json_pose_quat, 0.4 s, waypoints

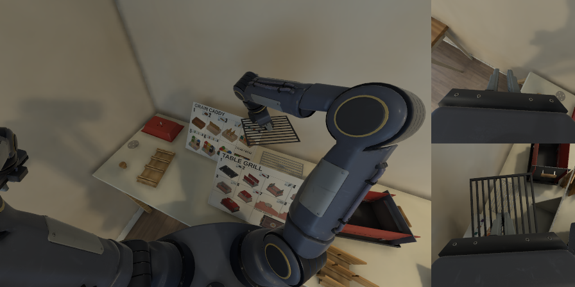R 475 -278 344, -1 -55 -84, -100 4 -1, 5. L 302 569 377, 5 62 -79, 100 -9 0, 17. Base. Camera 49 -8 790, 63 -7 -77, -11 -99 0
{"right": {"position": [0.475, -0.278, 0.344], "rotation": [0.201, 0.663, -0.692, 0.203], "gripper": 0.005}, "left": {"position": [0.302, 0.569, 0.377], "rotation": [0.222, -0.696, -0.639, -0.240], "gripper": 0.017}, "base": [0.000, 0.000, 0.000]}

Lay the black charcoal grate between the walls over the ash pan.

{"right": {"position": [0.414, -0.412, 0.305], "rotation": [0.208, 0.617, -0.734, 0.192], "gripper": 0.000}, "left": {"position": [0.302, 0.569, 0.378], "rotation": [0.223, -0.696, -0.638, -0.241]}}
